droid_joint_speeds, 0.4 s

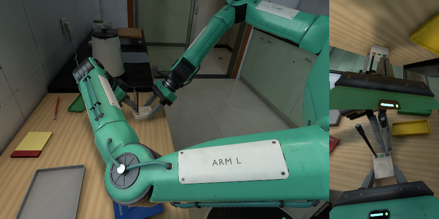R joints 101 21 -126 103 -128 25 58, 621 22 823, 40 50 -76, 79 -62 0, 54. L joints 62 19 -53 64 95 -94 -80, 671 60 852, -31 -58 -76, 88 -48 1, 4. Torso joints 569. Camera 294 540 1255, 36 -74 -57, -87 -48 7

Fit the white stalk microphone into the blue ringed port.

[0.00, 0.00, 0.00, 0.00, 0.00, 0.00, 0.00, 0.60, 0.00, 0.00, 0.00, -0.01, -0.01, 0.00, -0.01, 0.82, 0.000]
